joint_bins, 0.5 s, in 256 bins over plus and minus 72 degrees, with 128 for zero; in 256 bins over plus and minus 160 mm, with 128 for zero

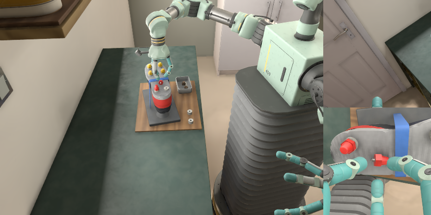R joints 107 45 -98 95 -107 104 -37, 523 -233 244, 4 13 -99, -59 -80 -12, 32, tips 0 -24 147, 20 12 147, -21 12 147. L joints -5 45 69 120 -103 95 -141, 359 478 370, 89 -45 -7, -45 -89 -2, 142, tips 0 82 147, 71 -41 147, -71 -41 147. Torso joints 405. Base. Camera 679 778 927, -11 -75 -65, -98 20 -6

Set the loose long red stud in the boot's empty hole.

114 144 145 131 147 106 111 57 128 128 128 128 128 128 128 128 128 128 128 128 128 128 128 128 255 128 128 128 128 128 128 128 128 128 128 128 128 128
